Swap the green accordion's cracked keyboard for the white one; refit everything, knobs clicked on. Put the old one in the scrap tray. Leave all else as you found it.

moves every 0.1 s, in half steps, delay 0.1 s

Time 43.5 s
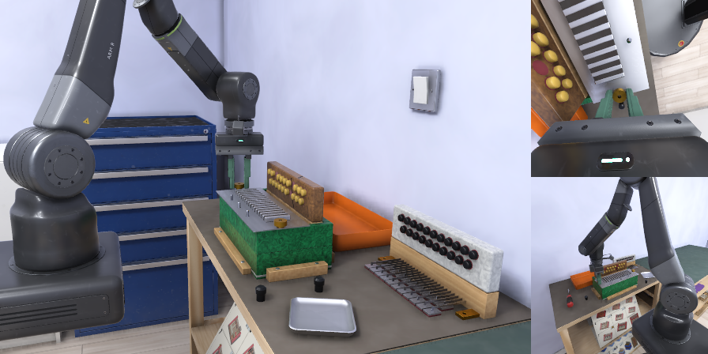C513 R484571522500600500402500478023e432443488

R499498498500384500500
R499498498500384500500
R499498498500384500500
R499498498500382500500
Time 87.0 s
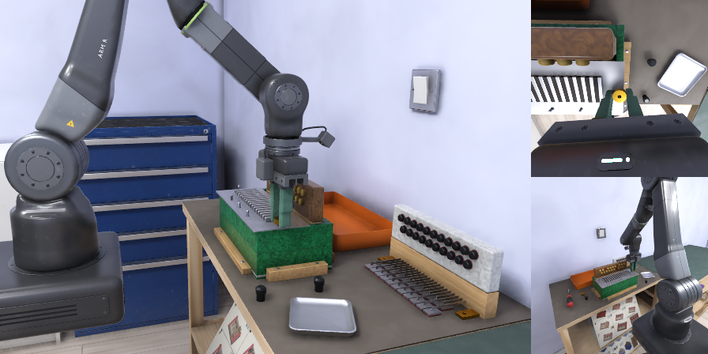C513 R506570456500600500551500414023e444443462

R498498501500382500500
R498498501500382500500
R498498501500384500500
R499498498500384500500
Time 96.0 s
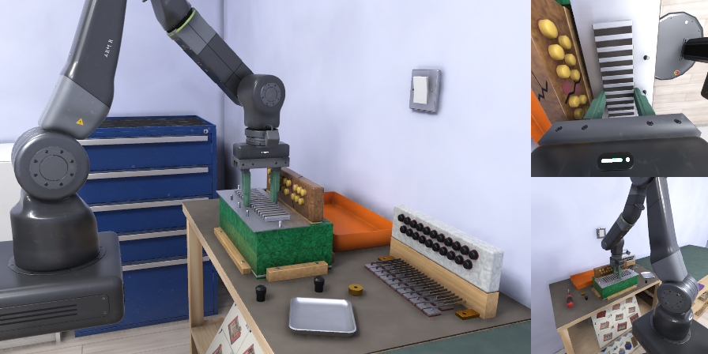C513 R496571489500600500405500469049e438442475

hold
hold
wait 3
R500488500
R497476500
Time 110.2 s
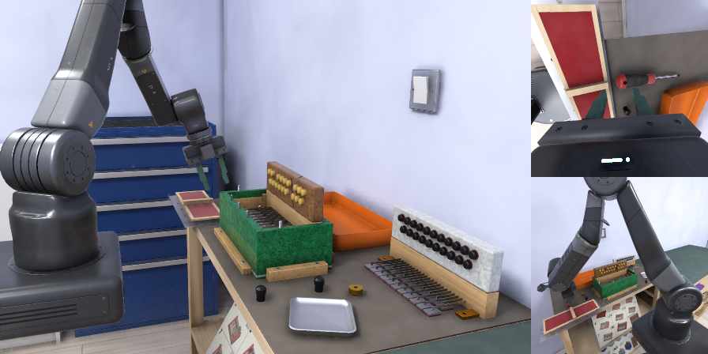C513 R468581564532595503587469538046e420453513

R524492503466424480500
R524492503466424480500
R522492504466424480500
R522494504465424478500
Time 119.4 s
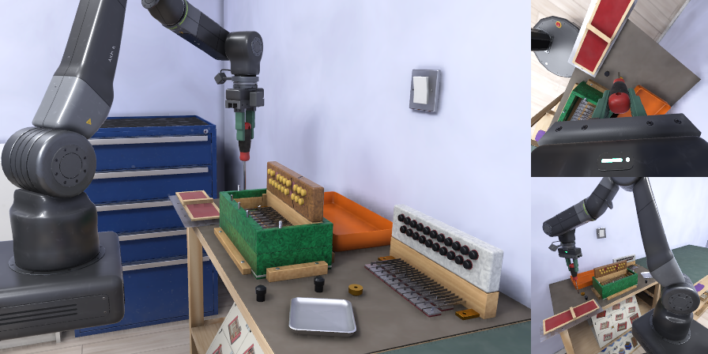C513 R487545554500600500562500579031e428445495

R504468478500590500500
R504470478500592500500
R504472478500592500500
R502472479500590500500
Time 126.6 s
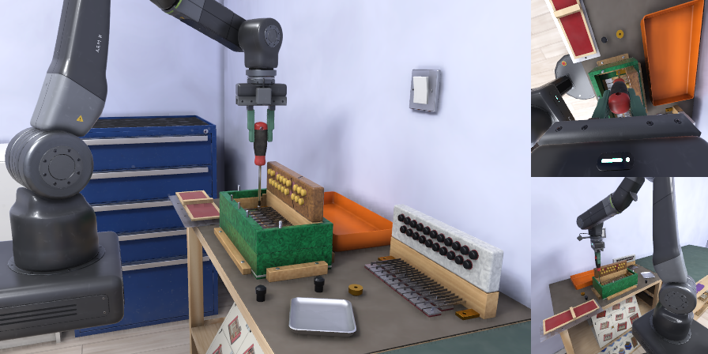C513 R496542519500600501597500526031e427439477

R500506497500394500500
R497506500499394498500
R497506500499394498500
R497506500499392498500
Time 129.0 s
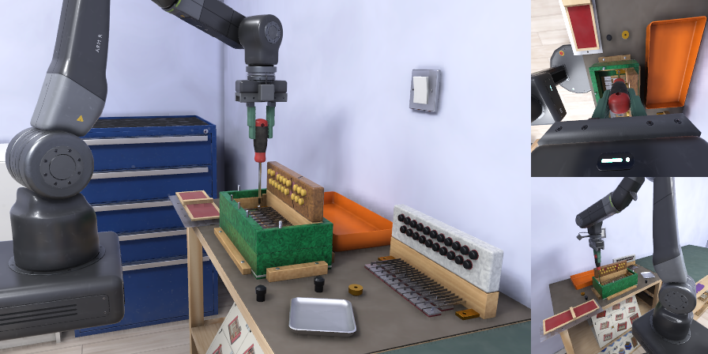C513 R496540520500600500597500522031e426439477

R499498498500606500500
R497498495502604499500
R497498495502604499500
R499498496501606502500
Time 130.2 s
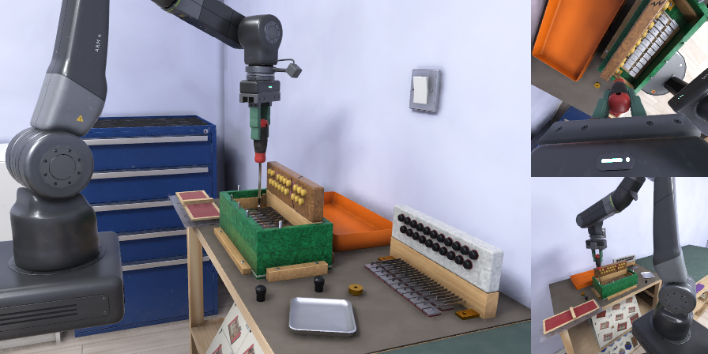C513 R496540519500600500443500418031e426439476

R496500498502598499500
R498508497502560499500
R499514498500514500500
R499512498500460500500
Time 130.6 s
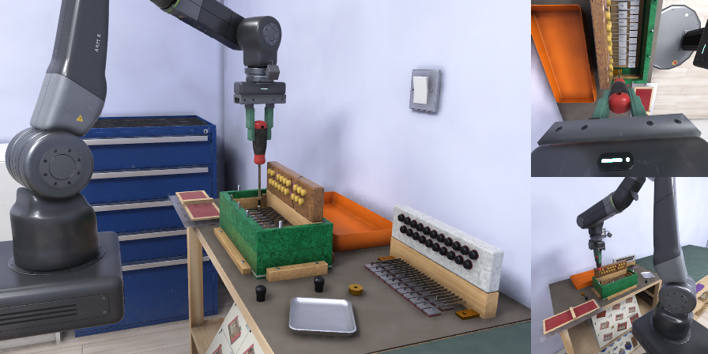C513 R496542519500600501408500462031e426439476

R500504497500416500500
R500504497500398500500
R500504497500394500500
R497504500499392498500
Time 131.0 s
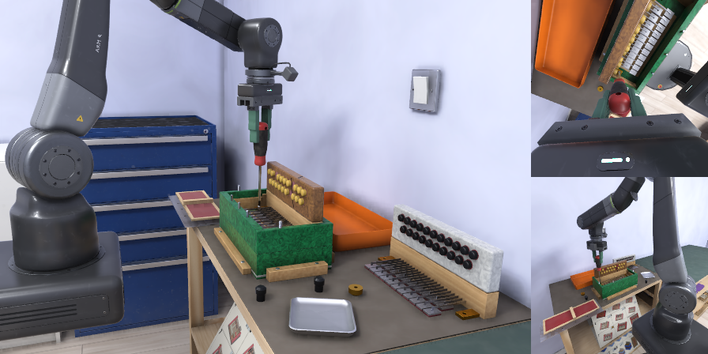C513 R496542519500600501438500422031e426439477

R497504500499392498500
R500504497500392500500
R502504499498394501500
R503504500498394501500
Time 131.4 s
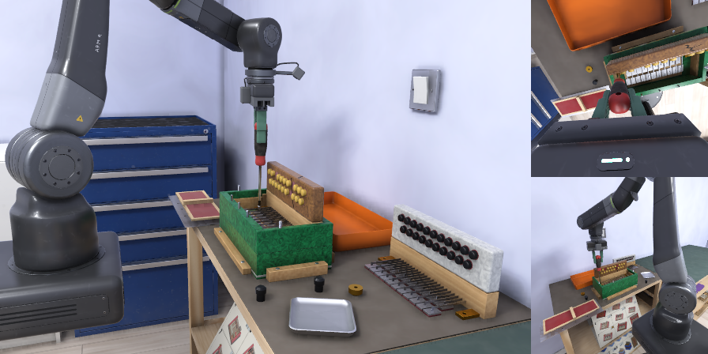C513 R496542519500600501524501403031e426439477

R500504497500392500500
R500504500500392500500
R498504501499394498500
R498504501499394498500
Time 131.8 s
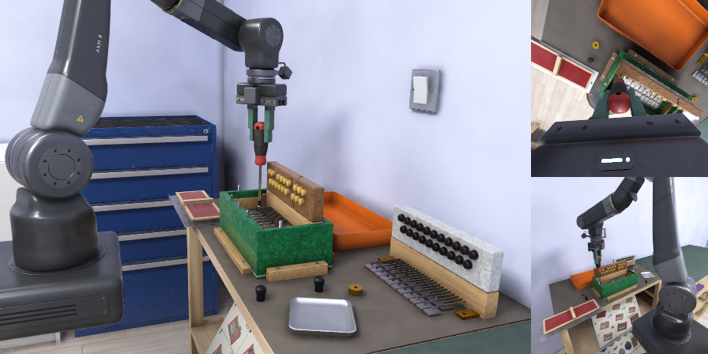C513 R496542519500600500581500441031e427439477

R500504500500392500500
R499504498500392500500
R500504500500394500500
R500504500500394500500
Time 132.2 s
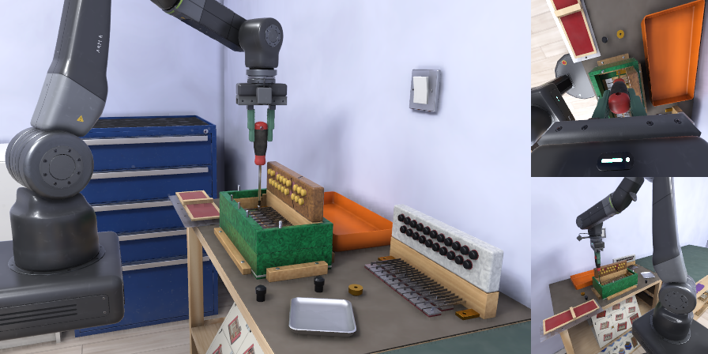C513 R496542519500600500596500527031e427439477

R500504500500392500500
R498504497502392499500
R498504497502392499500
R497504502499392498500
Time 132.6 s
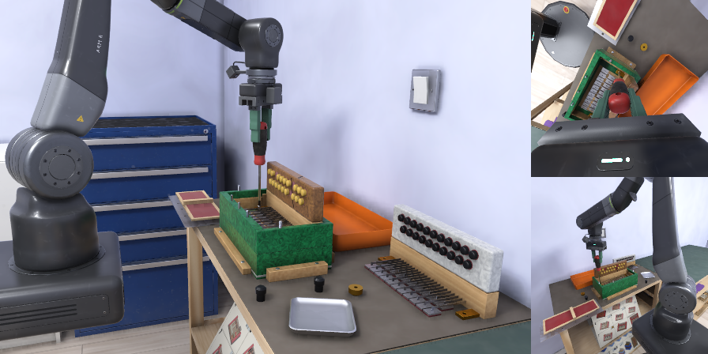C513 R496542519500600501548500588031e427439477

R498504501499394498500
R499504498500394500500
R498504497502400499500
R500504500500436500500
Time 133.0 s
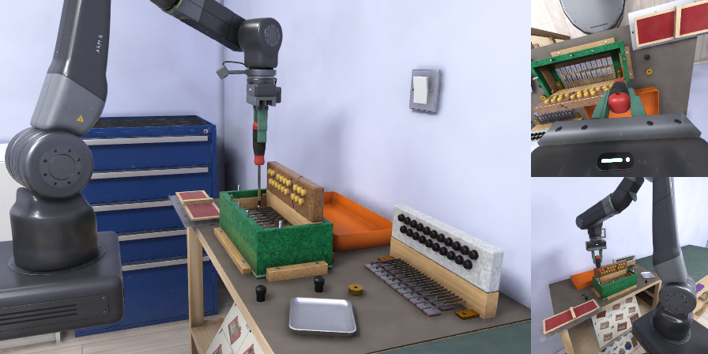C513 R496542520500600500471500596031e427439477

hold
hold
hold
R499496498
R498488497502506499500
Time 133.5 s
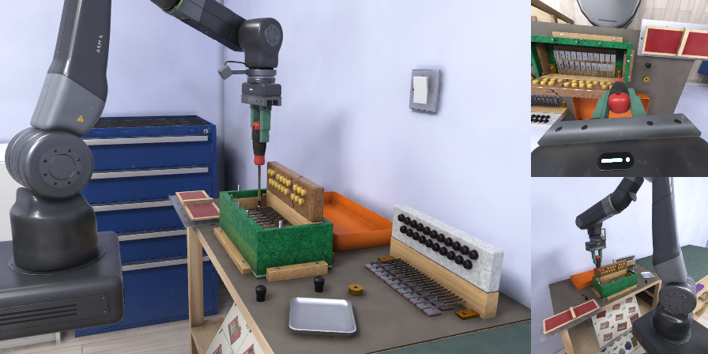C513 R496542520500600500454500589031e427439478

R499486496502544499500
R500492497500584500500
R500498500500600500500
R500500500500604500500
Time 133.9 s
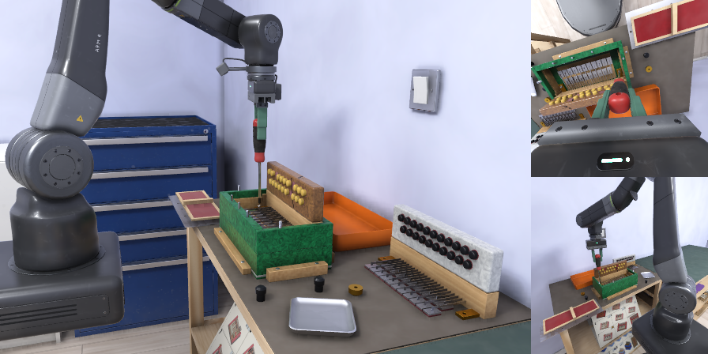C513 R496540519500600500495500600031e426439477

R499498498500606500500
R498498497500606500500
R498498497500604500500
R499498498500604500500
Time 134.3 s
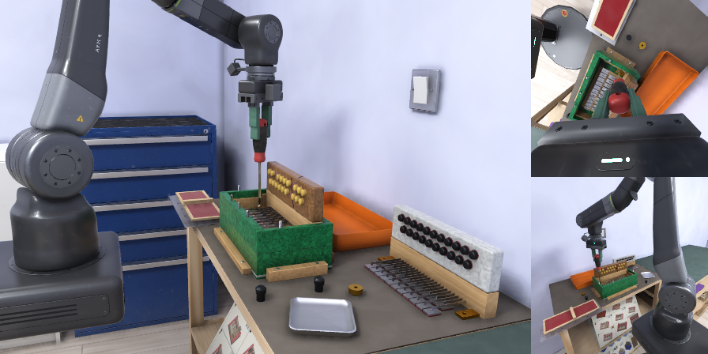C513 R496540519500600500561500580031e426439476

R500498497500604500500
R499500498500606500500
R499500498500606500500
R499498498500604500500
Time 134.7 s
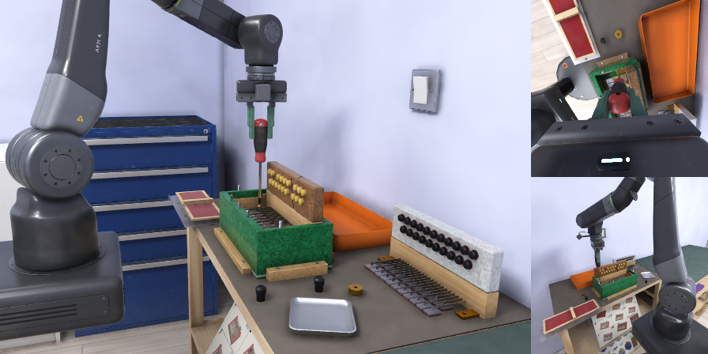C513 R496540519500600500600500502031e426439476

R499498496501604502500
R499498496501606502500
R498498497500606500500
R498498497500604500500
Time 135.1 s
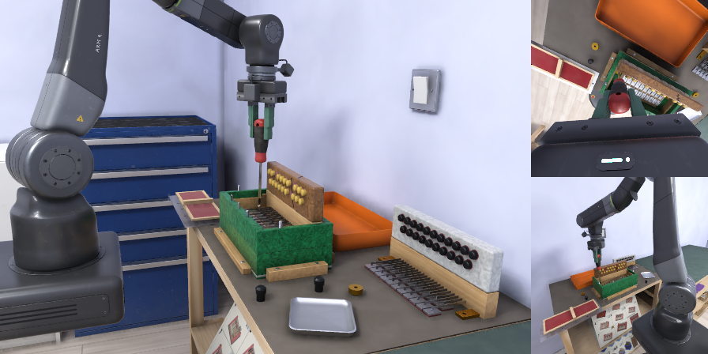C513 R496540519500600500571500429031e426439476

R497498500500604500500
R497498500500606500500
R497500500500606500500
R497500500500604500500
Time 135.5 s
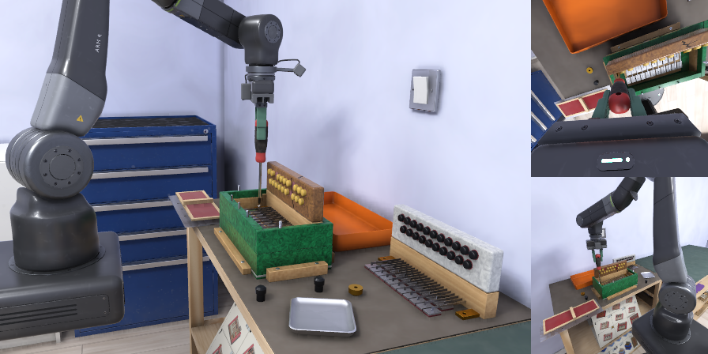C513 R496540519500600500498500400031e426439476

R497498500500604500500
R499498498500606500500
R496498498502606499500
R496500498502598499500
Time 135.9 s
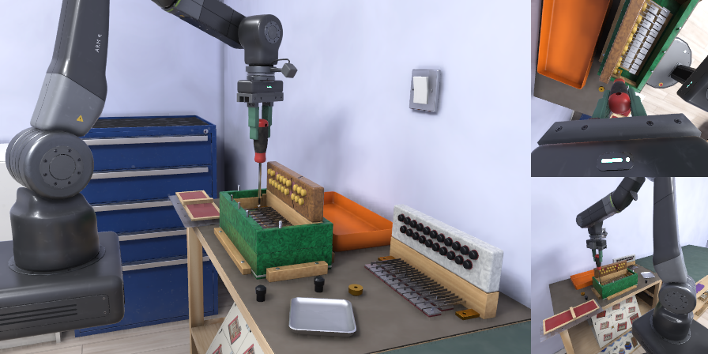C513 R496540519500600500427500432031e426439476

R499508498500560500500
R499514498500514500500
R500510500500460500500
R499504498500416500500
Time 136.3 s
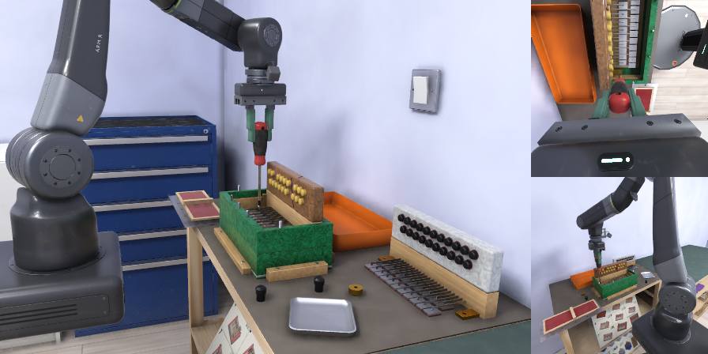C513 R496542519500600500410500457031e426439477

R500504497500396500500
R500504497500392500500
R500504497500394500500
R500504497500394500500
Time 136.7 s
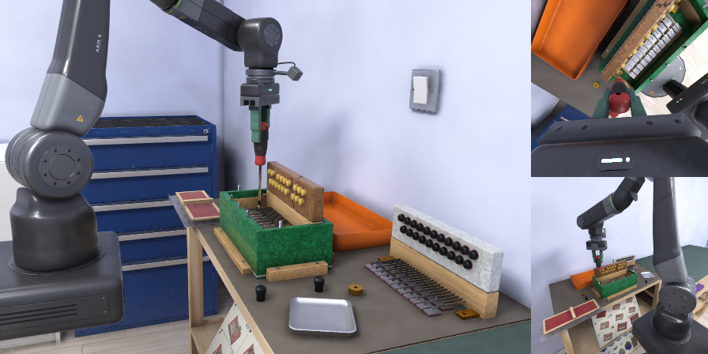C513 R496542519500600500455500410031e426439477

R497504500499392498500
R497504500499392498500
R500504497500394500500
R503504500498394501500
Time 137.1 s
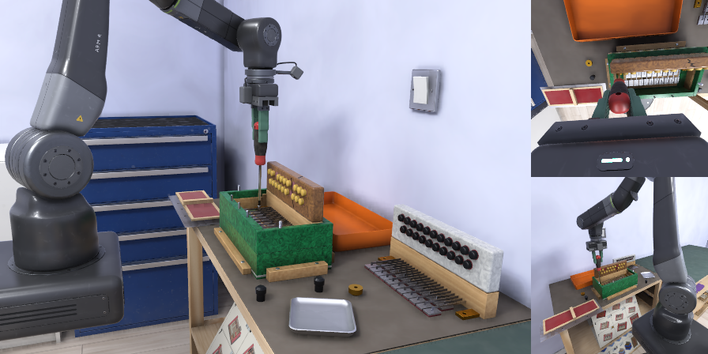C513 R496542519501600501543500409031e426439477

R503504500498392501500
R497504500499392498500
R499504496502394499500
R502504499500394500500
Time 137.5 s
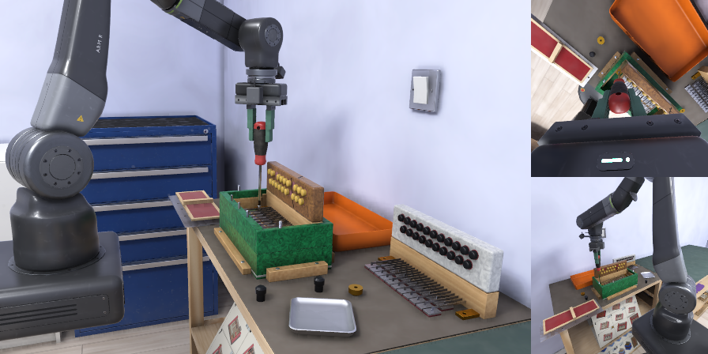C513 R496542519500600500595500468031e427439477

R499504498499392498500
R498504501499392498500
R498504501499392498500
R498504501499392498500
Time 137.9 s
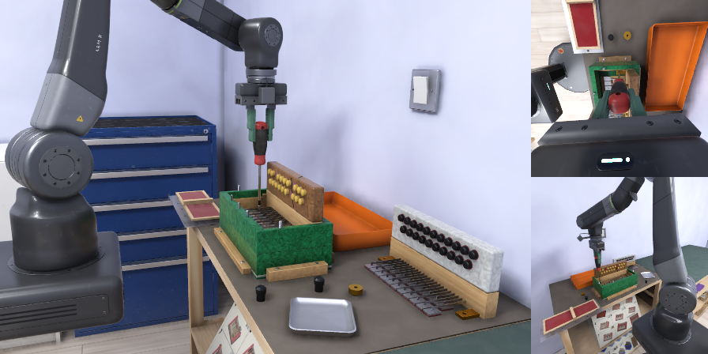C513 R496542519500600500589500546031e427439477

R500504500500394500500
R500504500500394500500
R498504497502392499500
R498504497502392499500
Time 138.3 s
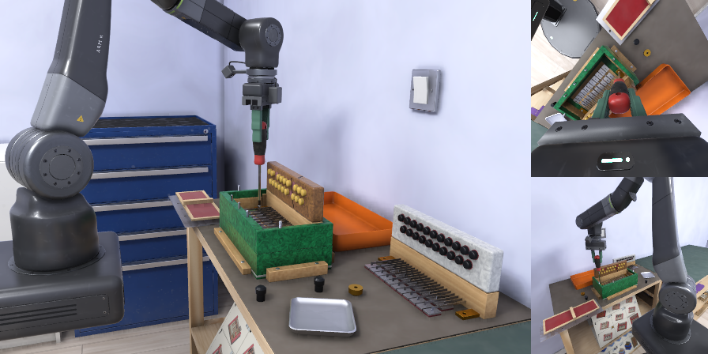C513 R496542520499600500539500592031e427439477

R500504500500394500500
R497504500499400498500
R496504498500436497500
hold
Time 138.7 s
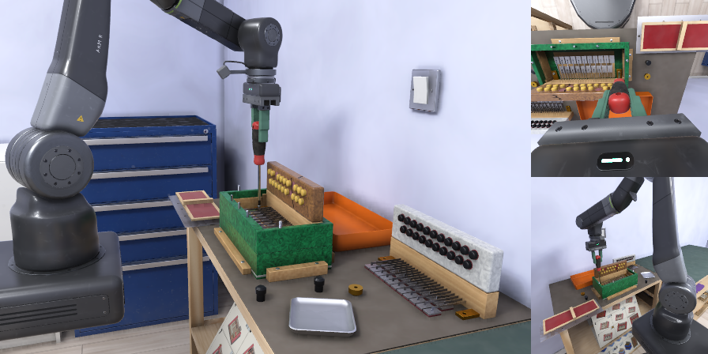C513 R496542520500600500457500590031e426439477

R500504500500496500500
hold
hold
R499496498
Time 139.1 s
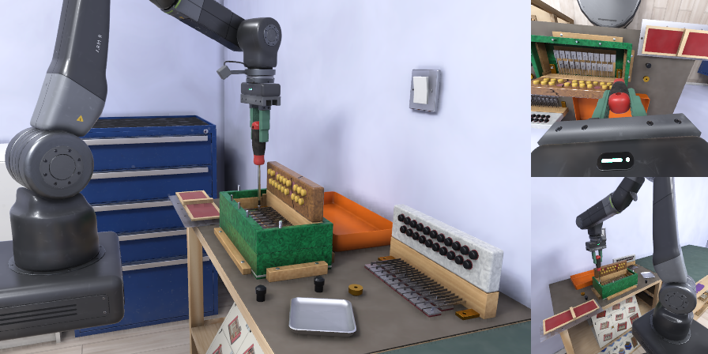C513 R496542520500600500454500589031e426439477

R500488500500506500500
R500486500500544500500
R500494500500584500500
R502498499500602500500
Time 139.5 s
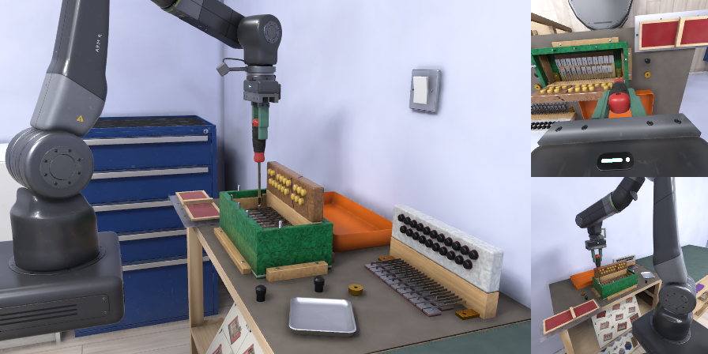C513 R496540520500600500475500597031e426439477

R500498497500604500500
R500498497500604500500
R499498498500604500500
R499498498500606500500
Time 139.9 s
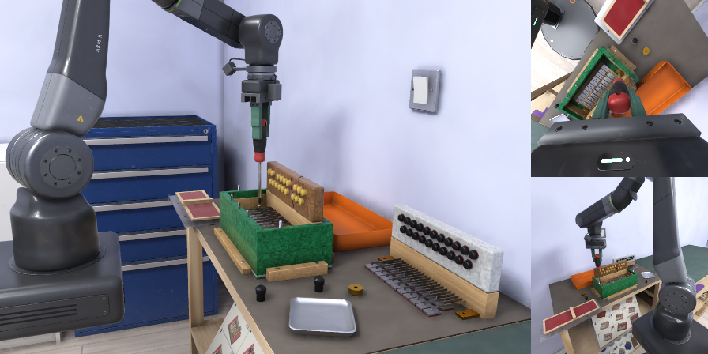C513 R496540520500600500552500586031e426439477

R500498497500606500500
R500500497500604500500
R499500498500604500500
R498498497500606500500
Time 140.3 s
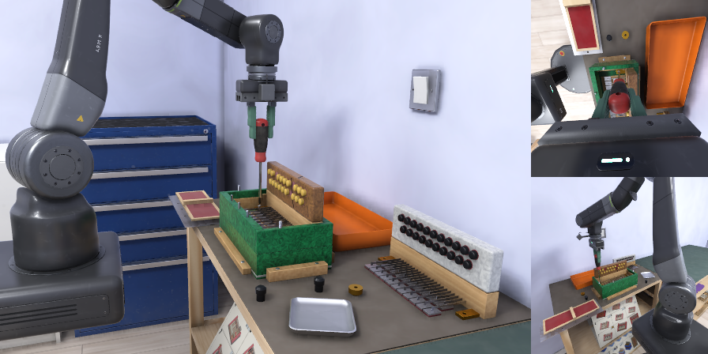C513 R497540520500600500597500522031e426439477

R498498497500606500500
R498498497500604500500
R499498498500604500500
R499498498500606500500
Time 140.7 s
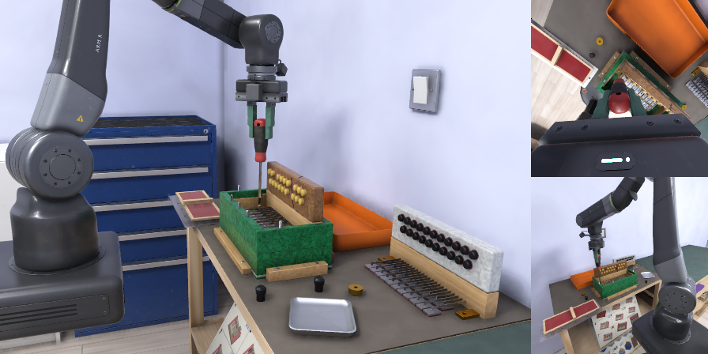C513 R496540519500600500584500445031e426439477

R499498498500606500500
R498498497500604500500
R495500496502604499500
R495500496502606499500
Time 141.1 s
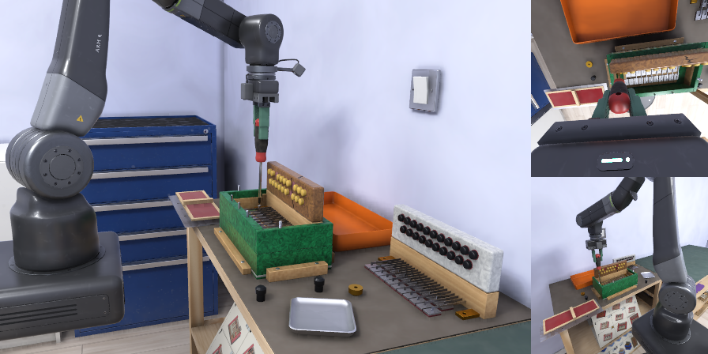C513 R496540519500600500519500402031e426439477

R497498500500606500500
R497498500500606500500
R497498500500604500500
R499498498500604500500
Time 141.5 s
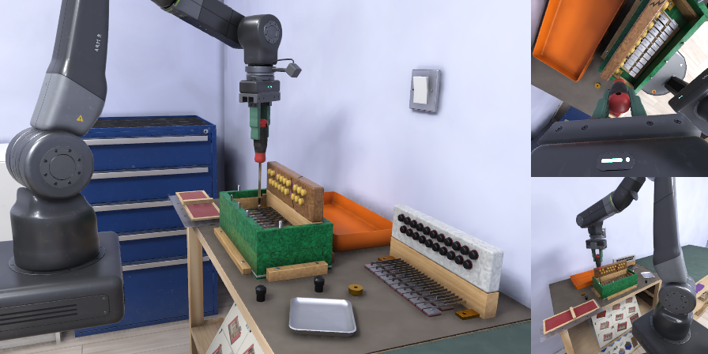C513 R496540519500600500442500418031e426439476

R500500500500598500500
R500508500500562500500
R496514498502514499500
R497510495502458499500
